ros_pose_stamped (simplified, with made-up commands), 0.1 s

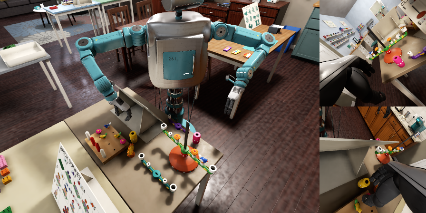R 388 -359 923, -6 -20 -98, 41 89 -21, 40, tips 15 19 124, 21 74 125, 4 74 126. L 400 251 926, 21 -14 -97, -79 56 -26, 59, tips 15 -10 124, 21 -83 125, 4 -84 125. Base. Camera 1111 -172 1628, -74 3 -67, 7 100 -3
right_pose: {position: {x: 0.3879, y: -0.3588, z: 0.9226}, orientation: {x: -0.209, y: -0.972, z: 0.104, w: 0.009}}
right_gripper: {position: 0.0400}
right_thumb: {thumb_x: 0.0153, thumb_y: 0.0194, thumb_z: 0.1244}
right_index: {index_x: 0.0210, index_y: 0.0745, index_z: 0.1253}
right_middle: {middle_x: 0.0037, middle_y: 0.0743, middle_z: 0.1256}
left_pose: {position: {x: 0.4002, y: 0.2507, z: 0.9261}, orientation: {x: -0.457, y: 0.880, z: -0.114, w: 0.061}}
left_gripper: {position: 0.0589}
left_thumb: {thumb_x: 0.0152, thumb_y: -0.0096, thumb_z: 0.1244}
left_index: {index_x: 0.0210, index_y: -0.0833, index_z: 0.1253}
left_middle: {middle_x: 0.0036, middle_y: -0.0836, middle_z: 0.1251}
base: {forward: 0.0000, left: 0.0000, turn_left: 0.000}

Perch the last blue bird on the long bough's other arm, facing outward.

right_pose: {position: {x: 0.3807, y: -0.3735, z: 0.9175}, orientation: {x: -0.241, y: -0.965, z: 0.102, w: 0.014}}
right_gripper: {position: 0.0403}
right_thumb: {thumb_x: 0.0146, thumb_y: 0.0196, thumb_z: 0.1244}
right_middle: {middle_x: 0.0038, middle_y: 0.0735, middle_z: 0.1255}
left_pose: {position: {x: 0.4001, y: 0.2508, z: 0.9260}, orientation: {x: -0.457, y: 0.880, z: -0.114, w: 0.061}}
left_gripper: {position: 0.0587}
left_thumb: {thumb_x: 0.0153, thumb_y: -0.0089, thumb_z: 0.1243}
left_index: {index_x: 0.0209, index_y: -0.0843, index_z: 0.1252}
left_middle: {middle_x: 0.0036, middle_y: -0.0837, middle_z: 0.1252}
base: {forward: 0.0000, left: 0.0001, turn_left: 0.000}
